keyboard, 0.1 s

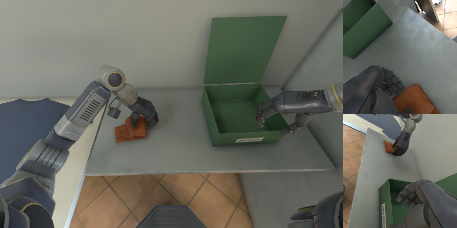R 296 363 240, 0 100 0, -88 0 48, 46, tips 15 17 125, 21 77 125, 4 77 125, -12 78 122, -27 80 110. L -117 504 340, -24 97 -2, -97 -24 -3, 42, tips 15 -18 124, 21 -75 125, 4 -75 125, -13 -75 122, -28 -78 109. Base. Head 0 52. Camera 543, 0 78 62, 100 0 0

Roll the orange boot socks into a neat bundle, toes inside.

L> f6 q1 j1 x8 thumb 0 -1 0 index 0 1 0 middle 0 1 0 ring 0 1 0 little 0 2 0
